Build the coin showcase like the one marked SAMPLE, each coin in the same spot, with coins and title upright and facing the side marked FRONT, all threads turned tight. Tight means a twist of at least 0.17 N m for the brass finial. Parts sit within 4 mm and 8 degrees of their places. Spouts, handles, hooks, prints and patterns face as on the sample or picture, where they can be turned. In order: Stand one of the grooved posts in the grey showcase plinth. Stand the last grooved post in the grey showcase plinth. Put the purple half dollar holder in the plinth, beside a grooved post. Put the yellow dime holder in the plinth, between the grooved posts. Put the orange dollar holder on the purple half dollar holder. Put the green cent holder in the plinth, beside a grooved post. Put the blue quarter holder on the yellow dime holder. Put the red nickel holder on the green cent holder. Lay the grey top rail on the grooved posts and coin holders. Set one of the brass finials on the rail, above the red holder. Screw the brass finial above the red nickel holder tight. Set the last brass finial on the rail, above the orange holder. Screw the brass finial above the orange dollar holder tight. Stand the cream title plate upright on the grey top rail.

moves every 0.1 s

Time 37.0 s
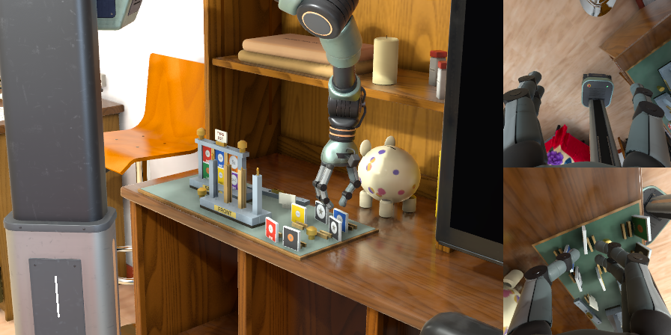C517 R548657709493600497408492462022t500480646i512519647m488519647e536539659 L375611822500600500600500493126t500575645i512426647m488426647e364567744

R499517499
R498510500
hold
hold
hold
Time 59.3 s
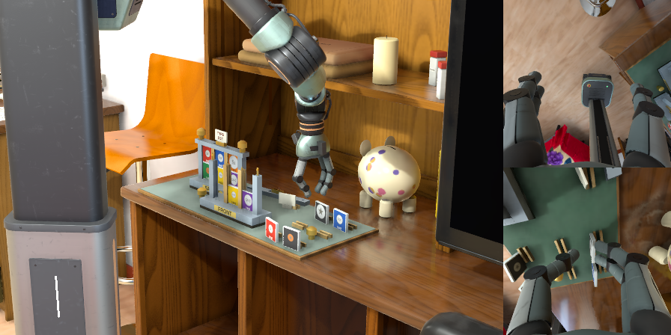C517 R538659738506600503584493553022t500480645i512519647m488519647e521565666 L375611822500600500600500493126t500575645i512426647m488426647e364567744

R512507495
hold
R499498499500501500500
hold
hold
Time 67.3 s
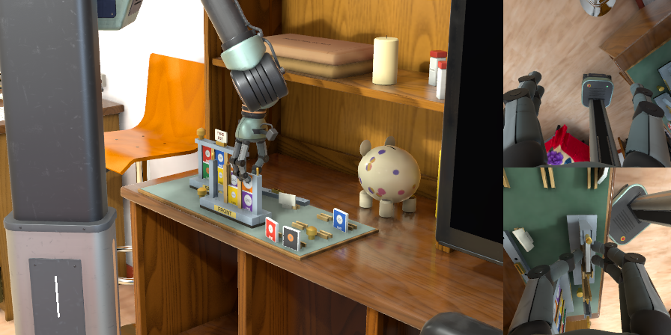C517 R498650739492599493428489432012t500485645i512514646m488514646e503578664 L375611822500600500600500493126t500575645i512426647m488426647e364567744

R499493499t500499501
R499487499t500499501
R499478499
R501472497t500496500i500504500m500504500
R509476488500500499500
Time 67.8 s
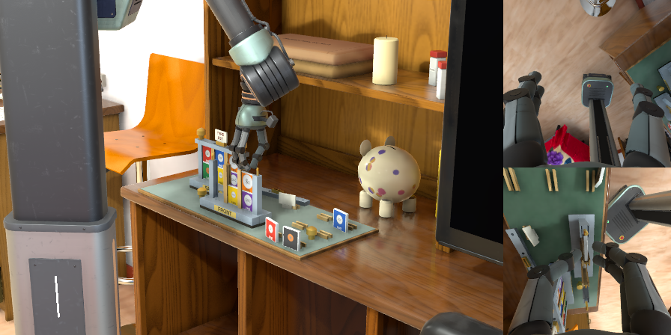C517 R498641738493599493428490432017t500482645i512516646m488517646e508574664 L375611822500600500600500493126t500575645i512426647m488426647e364567744

R517484478500500498500
R522495468499500498500
R524505462
R525514457499500499500
R524521455
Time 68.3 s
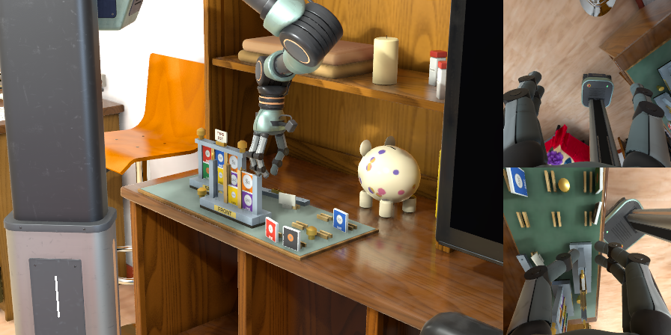C517 R510643721496600492428491432022t500480645i512519646m488519646e528552656 L375611822500600500600500493126t500575645i512426647m488426647e364567744

R521526455
R520528454501500500500
R518529455
R515527459502500501500
R512524465
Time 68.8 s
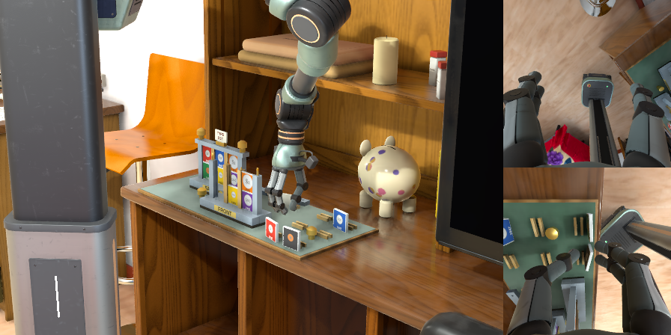C517 R520657699494600493428491432022t500480645i512519646m488519646e531542648 L375611822500600500600500493126t500575645i512426647m488426647e364567744

R509519473502500500500
R505511484
hold
R499499499
hold
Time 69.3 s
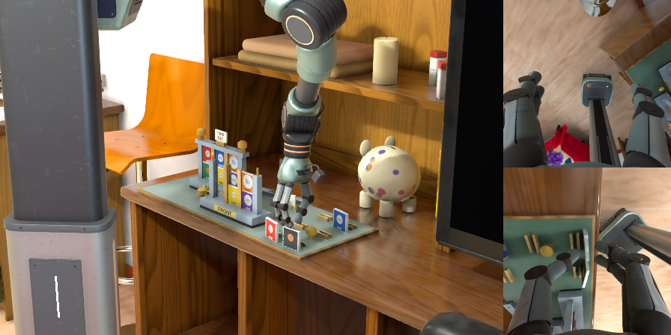C517 R522662693495600495428492432022t500480645i512519646m488519646e528542645 L375611822500600500600500493126t500575645i512426647m488426647e364567744

hold
hold
R499506499
R498514499t500504500i500497500m500496500
R498517499t500505500i500496500
R498514499m500496500
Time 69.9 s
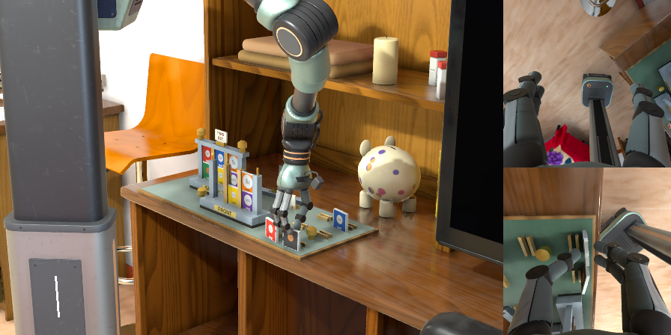C517 R522666693494600495427492432017t500483645i512517646m488517646e523549643 L375611822500600500600500493126t500575645i512426647m488426647e364567744

R499508499500499500500t500505500i500496500m500495500
Rt500505500i500496500
Ri500496500m500495500
Rt500505500i500496500m500495500
Rt500505500i500496500m500495500
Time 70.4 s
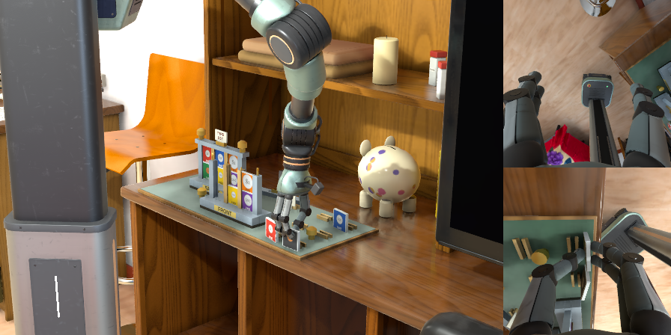C517 R522669693494600494428492431005t500489645i512512646m488511647e521551643 L375611822500600500600500493126t500575645i512426647m488426647e364567744

Rt500499500i500496500m500499500
Rt500506497i500496498m500495498
Rt500518490i500487494m500486493
Rt500528483i500481490m500479489
Rt500529482i500479489m500477488
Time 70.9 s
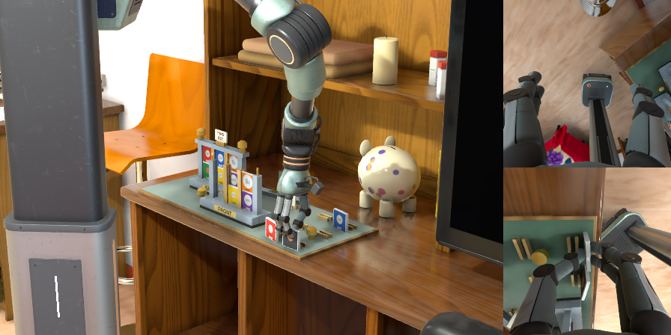C517 R522669693494600495428492431001t500491645i512510646m488509646e521551643 L375611822500600500600500493126t500575645i512426647m488426647e364567744

R499498500i500478489
R499494500m500477488
R500489499
R500482499
R499475500500501499500
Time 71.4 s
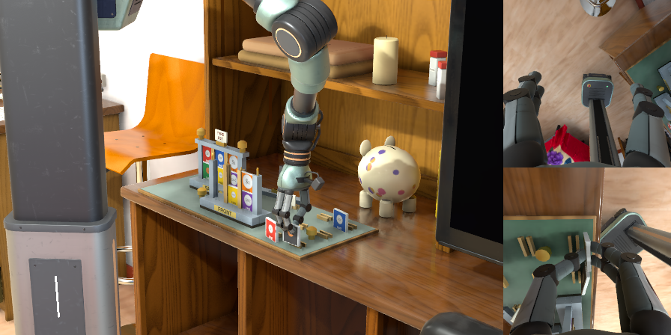C517 R522665693494600495428492431000t500492644i512509646m488509646e525547644 L375611822500600500600500493126t500575645i512426647m488426647e364567744

R495470504499504499500
R490469510497508500500
R483471518497512500500
R478472526497515500500
R474474532498518500500
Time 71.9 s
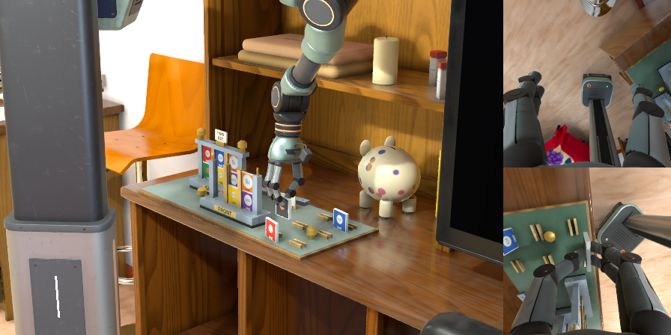C517 R516650700494599492418490444000t500492644i512509646m488509646e536534653 L375611822500600500600500493126t500575645i512426647m488426647e364567744

R471474537500520500500
R469476540502520500500
R469478541502520499500
R467479543503520499500
R467481544503520499500
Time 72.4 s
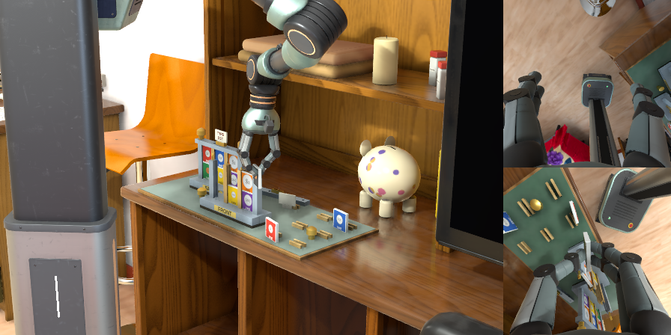C517 R501639721493600496403492475000t500492644i512509646m488509646e528551653 L375611822500600500600500493126t500575645i512426647m488426647e364567744

R468482545504520498500
R469484545504520497500
R472487544503519496500
R474490544503519496500
R476492542503519495500
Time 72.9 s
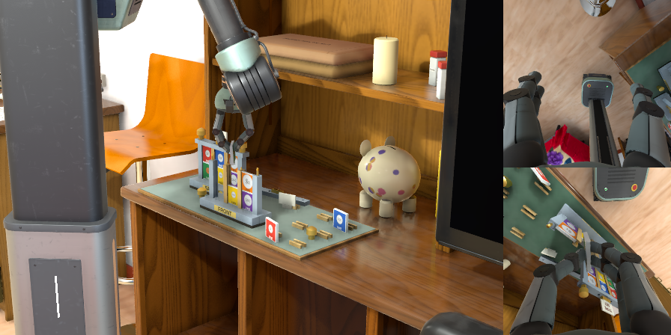C517 R487632745498600504401497510000t500492644i512509646m488509646e496581664 L375611822500600500600500493126t500575645i512426647m488426647e364567744

R479493537502519495500
R483495530502517495500
R487497522502517495500
R493498511502531498500
R497498504503547502500
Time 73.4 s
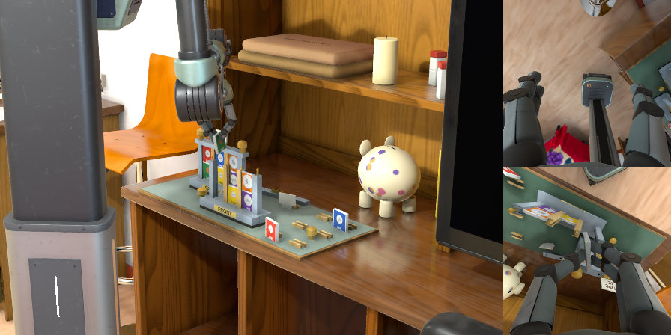C517 R479630760507600506412503547000t500492644i512509646m488509646e471589678 L375611822500600500600500493126t500575645i512426647m488426647e364567744

R501499499504555503500
R501500499504558503500
R500500499504558503500
R499499499505558504500
R499499499505558504500
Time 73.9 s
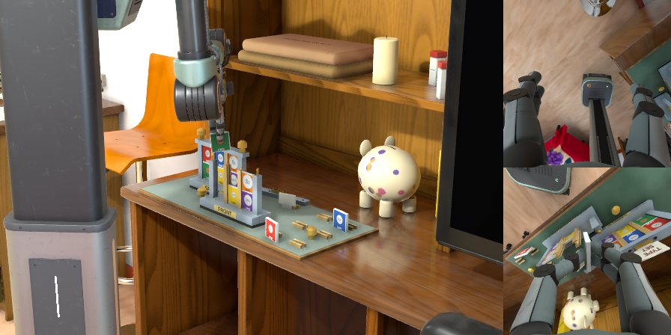C517 R479630760507600506492495600000t500492644i512509646m488509646e471589678 L375611822500600500600500493126t500575645i512426647m488426647e364567744

R500499498504559504500
R500499498504559504500
R500500499504556503500
R500509499503536502500t500526484i500478488
R499516499501514501500
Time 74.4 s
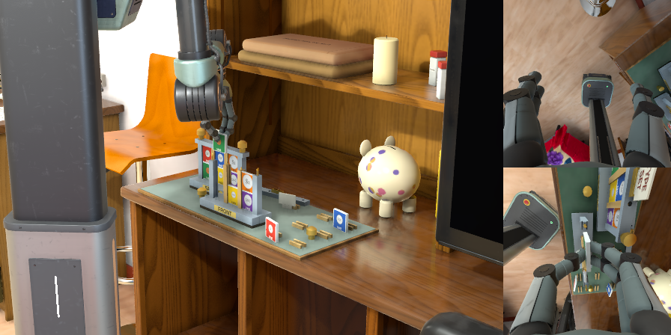C517 R479631760507600506574491566000t500492644i512509646m488509646e471589678 L375611822500600500600500493126t500575645i512426647m488426647e364567744

R499514498
hold
hold
hold
R501502500500498499500
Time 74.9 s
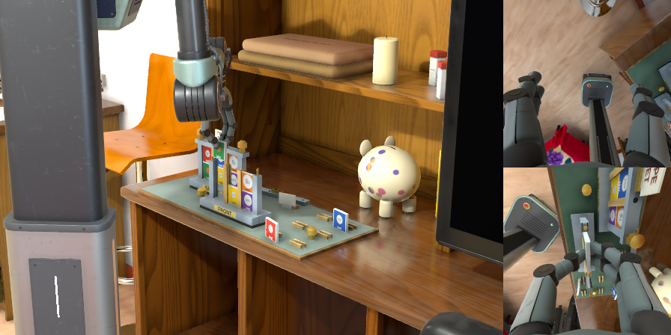C517 R479635759507600506576491565000t500492644i512509646m488509646e471589677 L375611822500600500600500493126t500575645i512426647m488426647e364567744

R501505501500497499500
R501505500
R500504499
R500503499
R500503499
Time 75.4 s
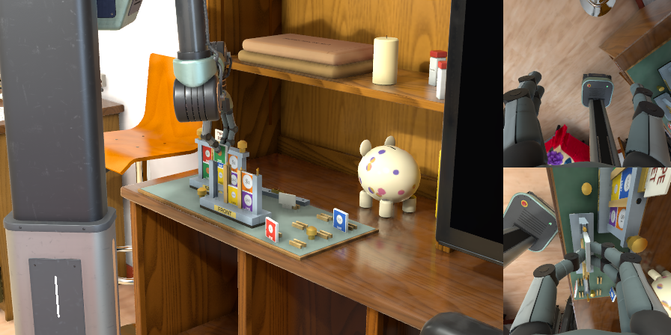C517 R479638760507600506574491566000t500492644i512509646m488509646e471589677 L375611822500600500600500493126t500575645i512426647m488426647e364567744

R500502499
R499502499
R499501499
hold
hold
R500506499
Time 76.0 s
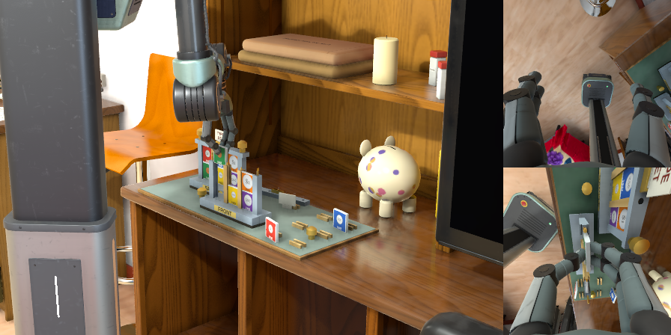C517 R479639760507600506574491566000t500492644i512509646m488509646e471589677 L375611822500600500600500493126t500575645i512426647m488426647e364567744

R500514499
R500524499
R500530499501501500500
R500533499
R500530499
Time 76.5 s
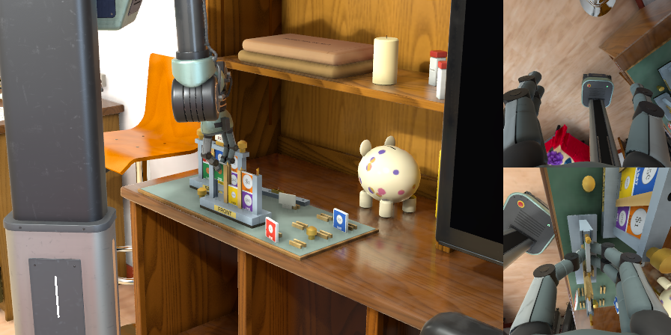C517 R479650760507600506575490566000t500492644i512509646m488509646e470589677 L375611822500600500600500493126t500575645i512426647m488426647e364567744

R500525500
R499522499500501500500t500520489i500483492m500482491
R500516499t500507497i500494498m500494498
R500511499t500499500i500501500m500501500
Rt500498500i500502500m500502500
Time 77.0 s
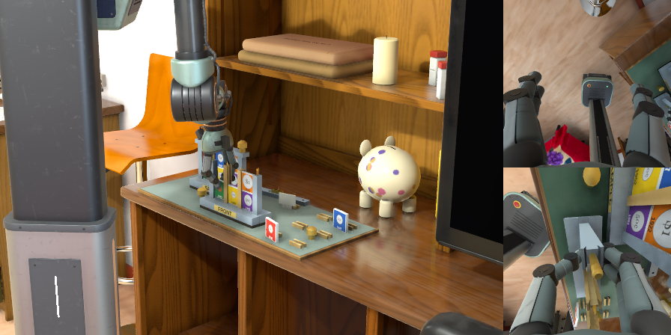C517 R479662760507600506575491565003t500490645i512510646m488510647e469589678 L375611822500600500600500493126t500575645i512426647m488426647e364567744

Rt500497500i500503500m500503500
Rt500497500i500504500m500504500
hold
Rt500497500i500502500
hold
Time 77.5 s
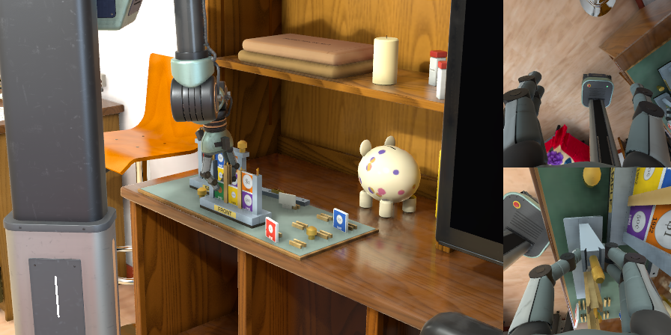C517 R479662760507600506575491565012t500486645i512514646m488514647e469589678 L375611822500600500600500493126t500575645i512426647m488426647e364567744

R500497499t500498500i500501500m500501500
R500492499
R500484499t500499500
R499473499
R499463499
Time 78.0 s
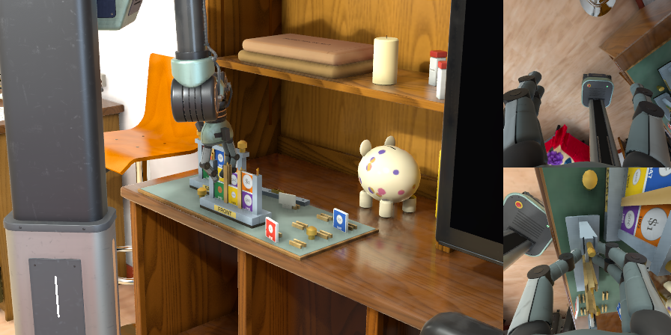C517 R479654760507600506575490565014t500484645i512515646m488515647e470589677 L375611822500600500600500493126t500575645i512426647m488426647e364567744

R499458499
R501457498t500496500i500504500m500504500
R509465494
R519476490501501501500
R529487485501502501500
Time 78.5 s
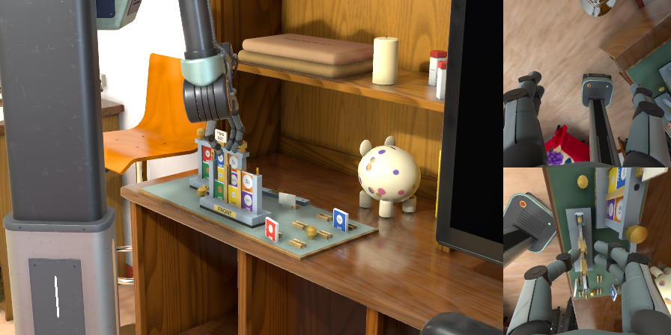C517 R484637757507600507576490564022t500480645i512519646m488519647e477588674 L375611822500600500600500493126t500575645i512426647m488426647e364567744

R535495480
R542501477500502500500
R545506476500503500500
R547511475500503500500
R548514474500503500500
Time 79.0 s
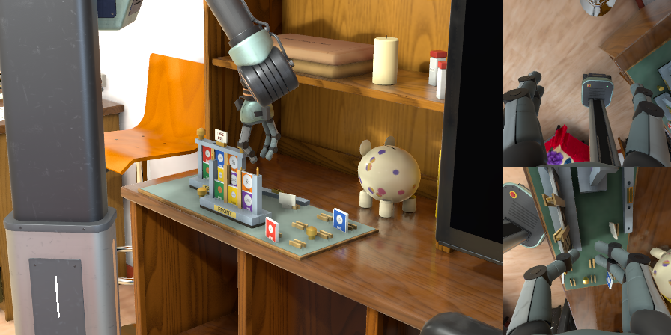C517 R507640746507600507579490561022t500480645i512519646m488519647e508575664 L375611822500600500600500493126t500575645i512426647m488426647e364567744

R547516474500503500500
R547518474499503500500
R547520474499503500500
R545520475500503500500
R544520476500502499500
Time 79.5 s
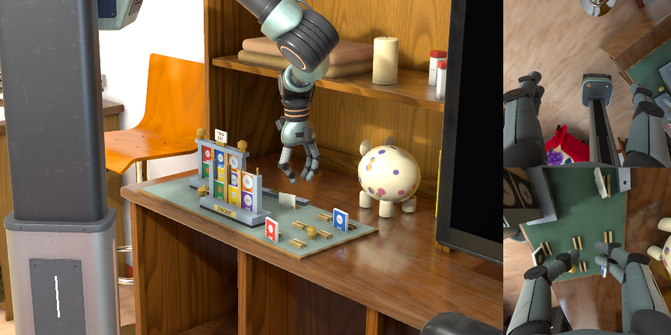C517 R531651733507600506582491557022t500480645i512519646m488519647e527556659 L375611822500600500600500493126t500575645i512426647m488426647e364567744

R544521476500502499500
R541519477500502500500
R537517479499502500500
R530515483499502500500
R522512487
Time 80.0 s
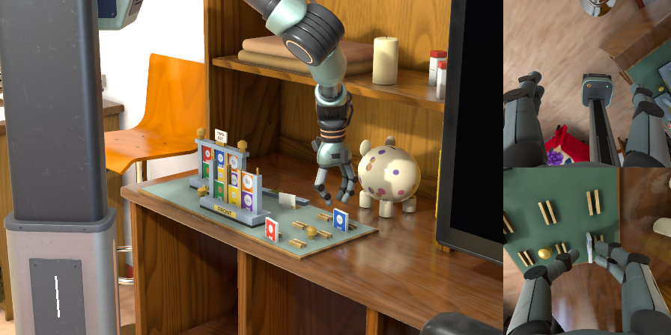C517 R551660723507600504584492554022t500480645i512519646m488519647e529553660 L375611822500600500600500493126t500575645i512426647m488426647e364567744

R512506492
hold
hold
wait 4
R498498500
hold
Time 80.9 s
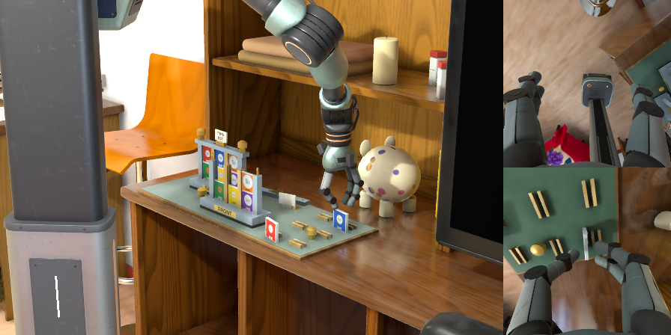C517 R553662722507600504584492554022t500480645i512519646m488519647e529554660 L375611822500600500600500493126t500575645i512426647m488426647e364567744

hold
hold
R499506498
R499514498500501501500t500503500i500497500m500496500
R499517498t500504500i500496500m500495500
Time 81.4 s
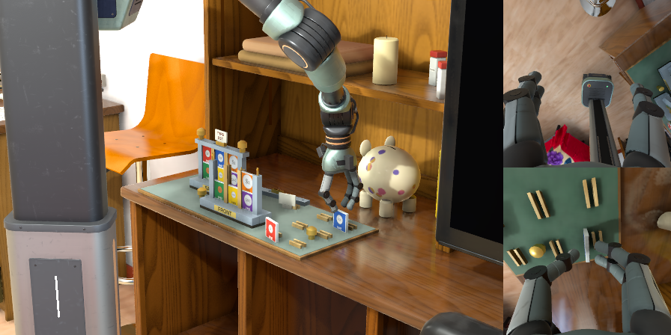C517 R553664722506600504584493553021t500480645i512519646m488519647e527557661 L375611822500600500600500493126t500575645i512426647m488426647e364567744

R499515500t500504500m500495500
R499508499t500504500i500496500m500495500
R498502499t500504500i500496500m500495500
Rt500504500i500496500m500495500
Rt500504500i500496500m500495500
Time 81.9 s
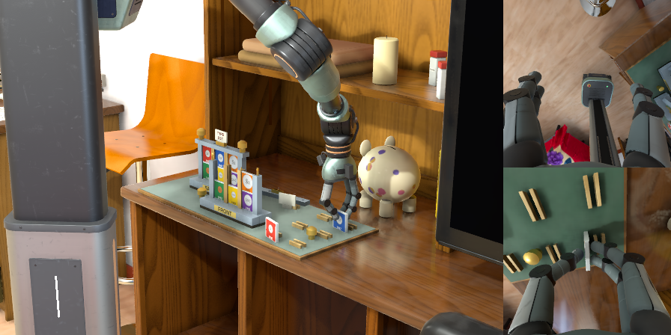C517 R553669722506600504584493553008t500487645i512513646m488511647e524561662 L375611822500600500600500493126t500575645i512426647m488426647e364567744

Rt500504500i500496500m500495500
Rt500504500i500496500m500494499
Rt500501500i500499500m500498499
Rt500512494i500492496m500491495
Rt500523487i500483492m500482491
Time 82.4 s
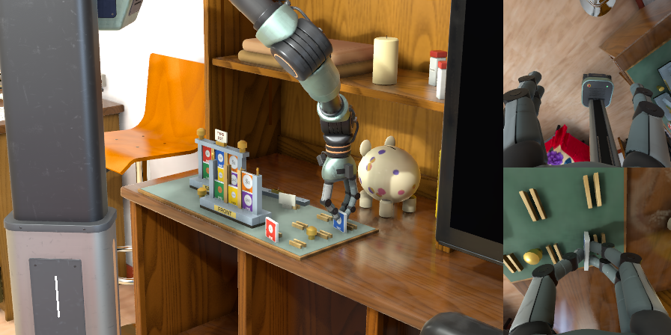C517 R553669722506600504584493553002t500490645i512510646m488508646e524561662 L375611822500600500600500493126t500575645i512426647m488426647e364567744

Rt500529481i500478488m500477487
Rt500528482
R499494499i500478489m500476487
R500489499t500527483
R500481499
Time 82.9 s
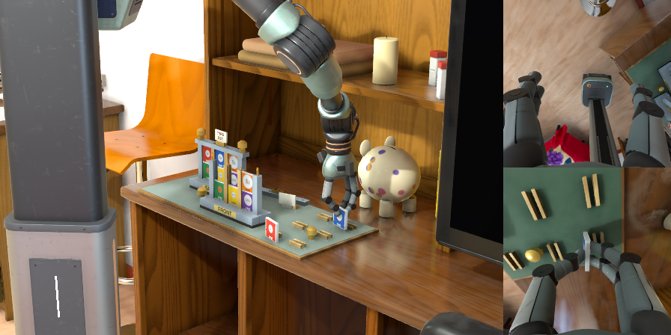C517 R553666722506600504584493553000t500491644i512509646m488508646e525559662 L375611822500600500600500493126t500575645i512426647m488426647e364567744

R497475500
R486470506500499500500
R474468512499497500500
R462469516498495500500
R456470519497494499500
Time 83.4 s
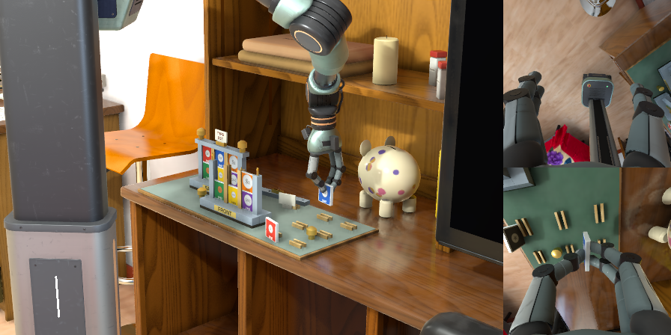C517 R542651727506600502582494557000t500491644i512509646m488508646e533548660 L375611822500600500600500493126t500575645i512426647m488426647e364567744

R452471521498493499500
R452473521499493499500
R451476519499493499500
R450477520500494499500
R449479520500494499500
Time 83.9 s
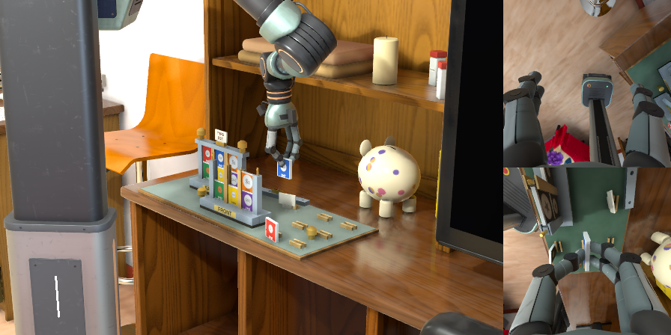C517 R517639738509600502574493567000t500491644i512509646m488508646e526558661 L375611822500600500600500493126t500575645i512426647m488426647e364567744

R449480520501494500500
R447482521501494501500
R450485520502495501500
R454490517502496502500
R463496513
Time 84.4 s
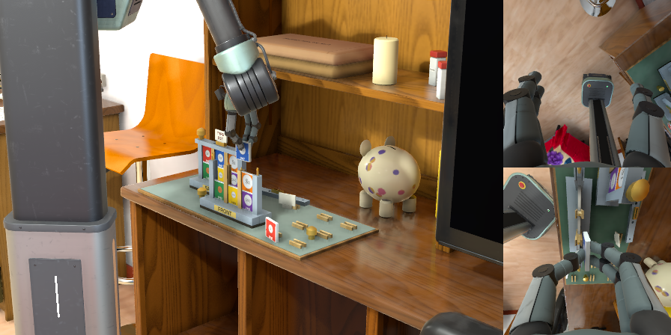C517 R492632748506600505568492573000t500491644i512509646m488508646e498580665 L375611822500600500600500493126t500575645i512426647m488426647e364567744

R478503506501499501500
R492508501
R500507498
hold
hold
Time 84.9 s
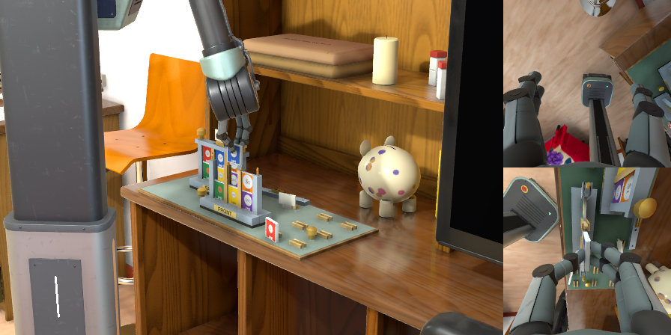C517 R489634749506600506568492573000t500491644i512509646m488508646e489584667 L375611822500600500600500493126t500575645i512426647m488426647e364567744

hold
R498503500500502499500
R498506500501505499500
R498506500
R499505499
